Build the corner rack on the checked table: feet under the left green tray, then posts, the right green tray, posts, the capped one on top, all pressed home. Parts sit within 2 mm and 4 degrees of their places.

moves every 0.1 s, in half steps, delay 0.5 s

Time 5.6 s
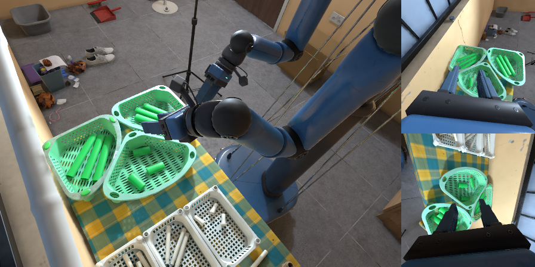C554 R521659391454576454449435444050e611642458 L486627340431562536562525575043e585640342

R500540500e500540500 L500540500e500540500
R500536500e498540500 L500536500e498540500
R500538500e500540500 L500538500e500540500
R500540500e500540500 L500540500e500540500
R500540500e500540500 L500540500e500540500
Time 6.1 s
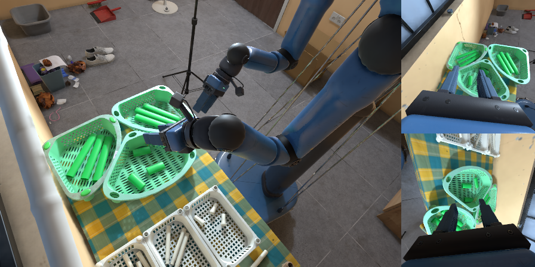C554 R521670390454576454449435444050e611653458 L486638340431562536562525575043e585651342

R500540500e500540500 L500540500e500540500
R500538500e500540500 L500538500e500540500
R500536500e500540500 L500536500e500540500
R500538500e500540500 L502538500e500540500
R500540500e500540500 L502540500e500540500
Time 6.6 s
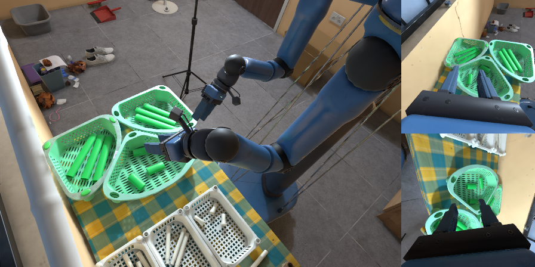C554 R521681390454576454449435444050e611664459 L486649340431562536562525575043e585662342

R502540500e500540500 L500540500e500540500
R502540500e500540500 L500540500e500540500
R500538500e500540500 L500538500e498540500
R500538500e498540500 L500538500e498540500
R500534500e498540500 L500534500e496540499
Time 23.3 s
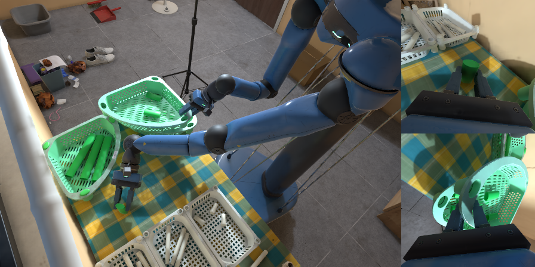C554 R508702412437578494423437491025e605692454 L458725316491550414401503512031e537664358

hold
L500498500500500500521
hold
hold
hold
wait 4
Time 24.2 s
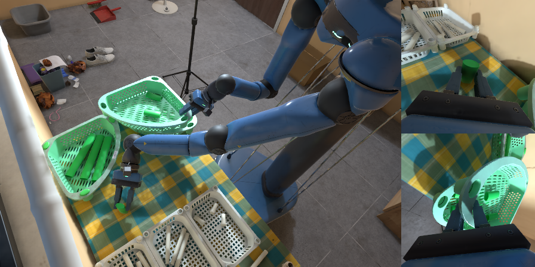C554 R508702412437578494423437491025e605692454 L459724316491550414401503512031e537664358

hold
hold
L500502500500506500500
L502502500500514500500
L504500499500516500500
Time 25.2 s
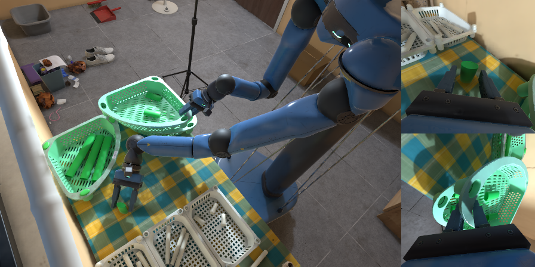C554 R508702412437578494423437491025e605692454 L459725316485550415402503519052e541668357

hold
hold
hold
L500500500500500500497
hold
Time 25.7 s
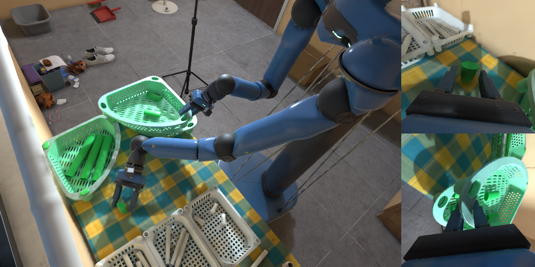C554 R508702412437578494423437491025e605692454 L459724316481550416403503524052e546672356

L500498500500500500497
L500498500
L500498500500500500497
hold
L500500500500500500497
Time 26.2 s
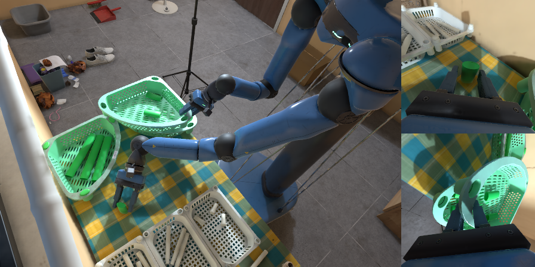C554 R508702412437578494423437491025e605692454 L459725316480551416403503524046e547673356

hold
L500500500500500500497
hold
L502498500500500500497
hold
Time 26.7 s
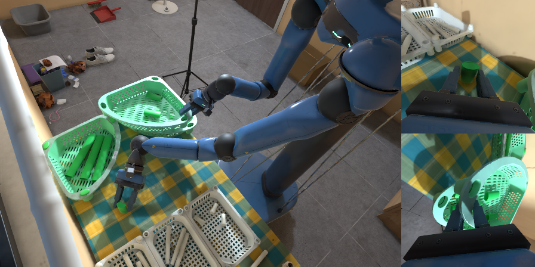C554 R508702412437578494423437491025e605692454 L459724316481551416403503524037e547672356

L500500500500500500497
hold
hold
hold
L502494500
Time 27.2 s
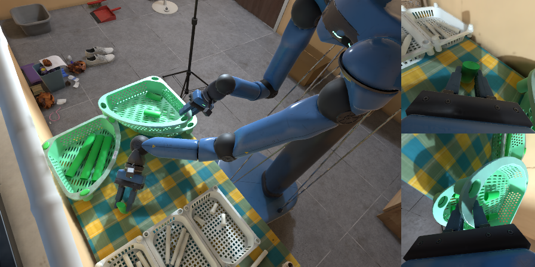C554 R508702412437578494423437491025e605692454 L459724316481551416403503524032e547672356

L502492498
L499494496
L495496493500502500500
hold
hold
hold
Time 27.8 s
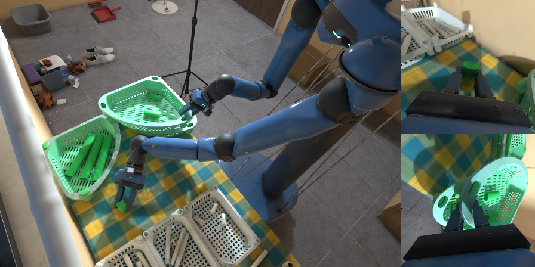C554 R508702412437578494423437491025e605692454 L459724316481551416403503524032e547673356

hold
hold
hold
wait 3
L500502498502496502500
L500506498501494504500
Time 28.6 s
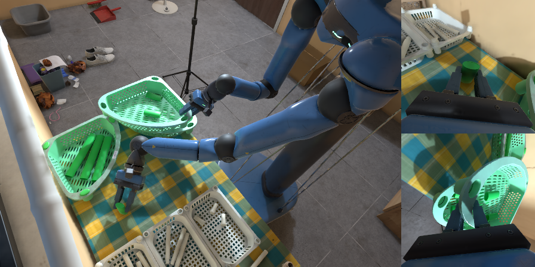C554 R508702412437578494423437491025e605692454 L458723315480551416403503525032e547673356

hold
hold
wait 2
L500500500500500500520
hold
hold
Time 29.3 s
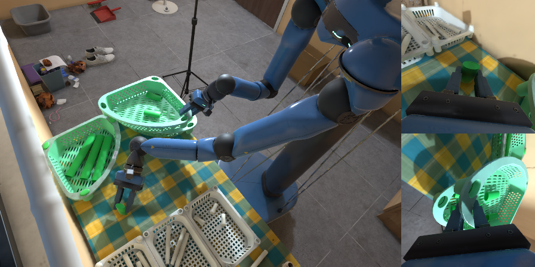C554 R508702412437578494423437491025e605692454 L458724315481551416403501522032e546672356

hold
hold
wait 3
R496498501502494502500 L502478502500500500497
R491496504502486502500 L503454507
R483494511502480500500 L504430511
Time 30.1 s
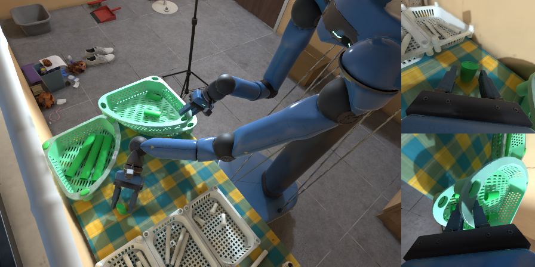C554 R508702412437578494423437491025e605692454 L458724315481551416403501522052e545672356

R476494515502478500500 L501412516502498502500
R470494516502478502500 L497410534508494512497
R470494518501478504500 L491416551513488523500
R470492518501478504500 L487426569520484533500
R470492518501476504500 L486436583526480540500
R470494518501476504500 L489444592533476546500
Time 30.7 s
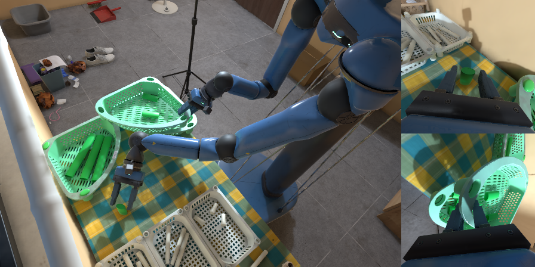C554 R505702413438578489424437483025e604692454 L458715316481551416403501523049e548674356

R472494517501478504500 L488452596536474544500
R479494512501482504500 L487458599538474543497
R488494508499486504500 L489462602540472543497
R495496503500492502500 L490468606543470540500
R500498500500498502500 L492472607543468536500
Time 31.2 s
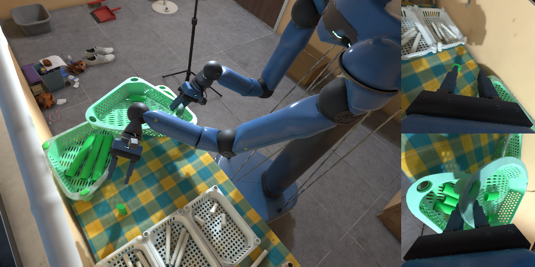C554 R497701418442577475431437465025e599691454 L456693332477559422404474509046e547672361

L491476609546466534500
L491478611548464533500
L493484611549462529500
R500498500500498502500 L497488612550460525500
L497494612551458521500
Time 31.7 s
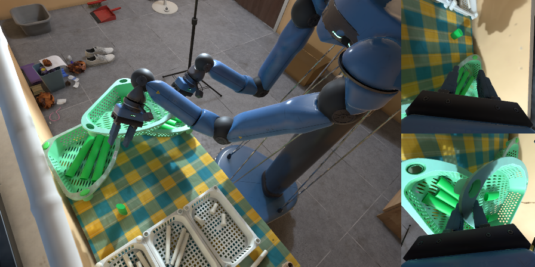C554 R492700421445577466439436454025e594691454 L453682361467573440425441469043e543666371

L498500614554456518500
L500510615554452514500
L503520609554452507500
L502534595548456504500
L502546576539464500500
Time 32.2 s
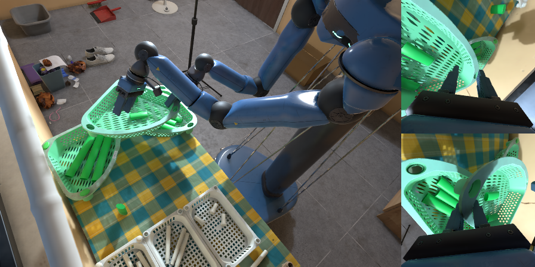C554 R492700421445576466439436453025e594691454 L451677392461584463463449422043e539659381

L501548545525478499500
L501542516510490500500
L502526502
L500508500
hold
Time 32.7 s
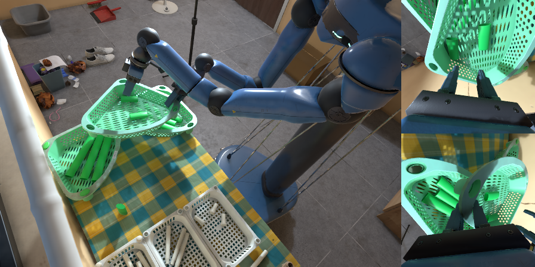C554 R492700421445576466439436453025e594691454 L451681422462592489508491401043e538652389

hold
hold
hold
hold
hold
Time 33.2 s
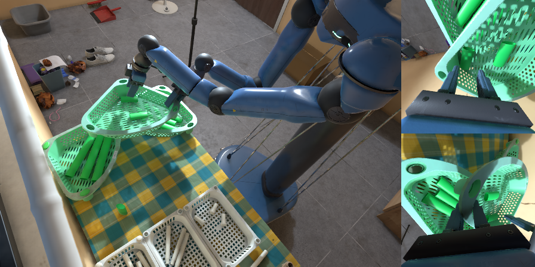C554 R492700421445576466439436453025e594691454 L451690428464593495519502402043e538652389

hold
L494512501500502500500
L489528502
L487538501500502500500
L489544502
L493540503
L496530501
L498522500
L498518500
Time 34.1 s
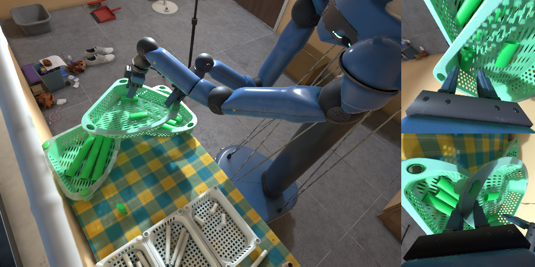C554 R492700421445576466439436453025e594691454 L449693428464593495517502402043e538651389

L498512500
hold
R500494498499498506500
L502500500500500500497
hold
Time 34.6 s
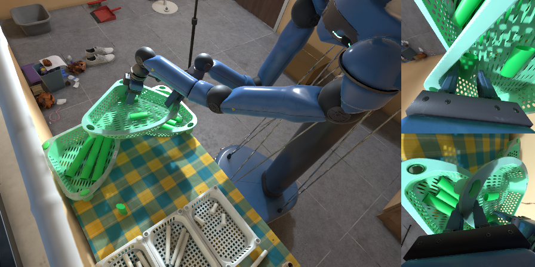C554 R492700421446577466438436454025e594690454 L447703429464593496517502401043e537650389

hold
hold
L500500500500500500497
hold
L500498500500500500497
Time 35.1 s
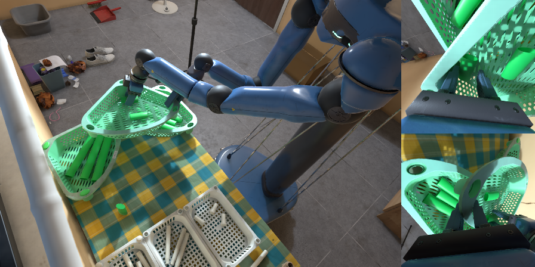C554 R492700421446577466438436454024e594690454 L447704429463593496517502401043e537650389

hold
L500498500500500500497
hold
L500498500500500500497
hold
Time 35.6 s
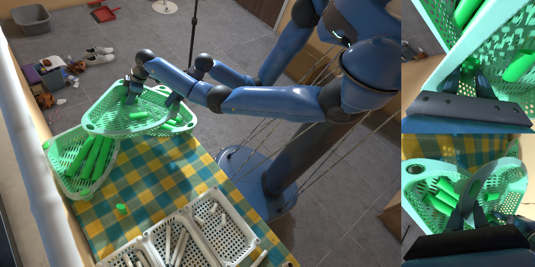C554 R492700421446576465439435454025e594691454 L447704429463593496517502401034e537650389

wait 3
L502482498
L502464498500502500500
L502442498498506502500
L507426495495514503500
L520424484486536507500
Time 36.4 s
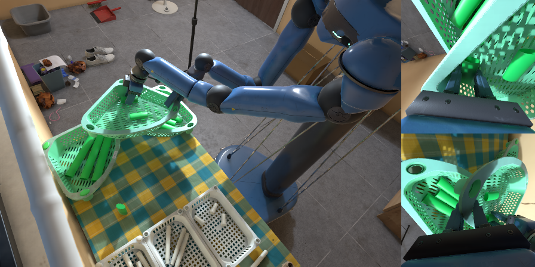C554 R492700421446576465439435454025e594691454 L447704429464593496517502401032e537650389

L535432469477556513500
L550440456470566516500
L560448447466570517500
L568458441464568517500
L573466438461566518500
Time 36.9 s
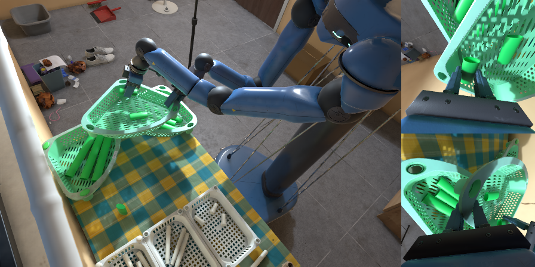C554 R492700421446576465439435454025e594691454 L448690428461592497507500400032e538651389

L573476438457566519500
L575486436455564519500
L575496434453562519500
L575504434451560520500
L575514436448558522500
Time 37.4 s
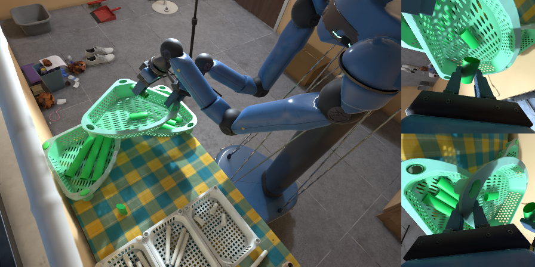C554 R492700421446576465439435454025e594691454 L464675414446584500450468419032e551669381

L575524438446556521500
L573532438446554521500
L568538441446550521500
L567546445446546521500
L565552446446544521500
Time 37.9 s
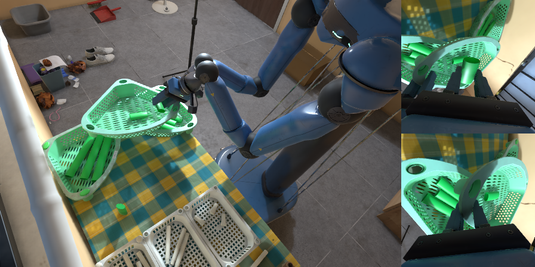C554 R492700421446576465439435454025e594691454 L485673397431572503429433480032e572685367

L560560449446542521500
L557564453446538521500
L555568454446534521500
L550570457444534523500
L545576461442532522500
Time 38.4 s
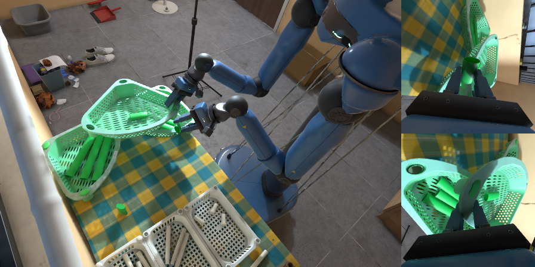C554 R492700421446576465439435454025e594691454 L504683380420559506451428549032e607692347

L542578466444530523500
L532574474448528522500
L522568484455522519500
L511556494471514512500
L504542499489506504500
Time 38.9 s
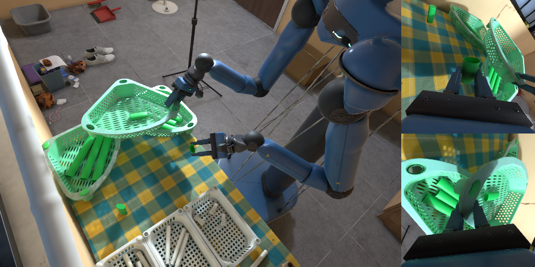C554 R492700421445576465439435454025e594691454 L519702368411546508488461591032e642681332

L500522500
hold
hold
hold
hold
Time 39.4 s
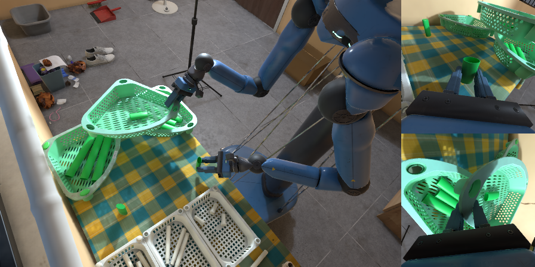C554 R492700421445576465439435454025e594691454 L526721363407535510511500599031e653675333

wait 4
L500508502500504498500
L500512502500508500500
L500510502500508502500
L502510502500508500500e505502526
L500506500500506500500e503502523
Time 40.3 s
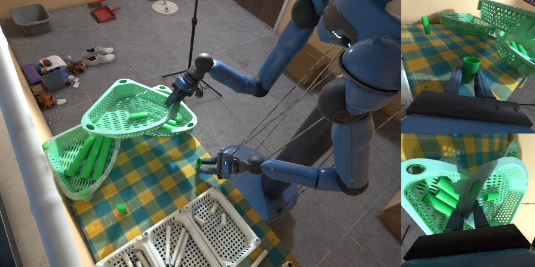C554 R492700421445576465439435454025e594691454 L526723363407535510511500599031e652675333

Le501502515
hold
hold
hold
hold
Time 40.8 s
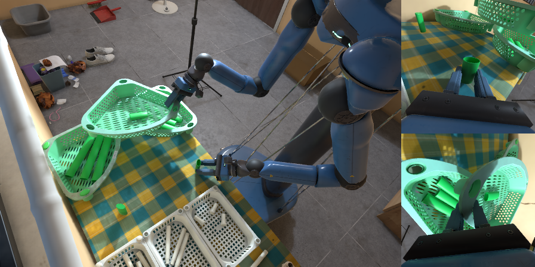C554 R492700421445576465439435454025e594691454 L526725363408535515516500599031e653676338

hold
hold
hold
L500500500500500500520
hold
hold
L500498500
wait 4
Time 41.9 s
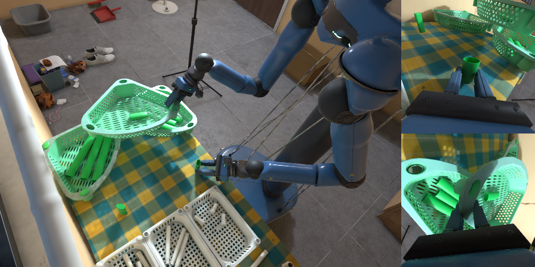C554 R492700421445576465439435454025e594691454 L525726363408535516517500599031e653676340

L504480499500500500497
L508456500
L513434499
L513422497504498499500
L503430497525490487500
L489448496546478475497
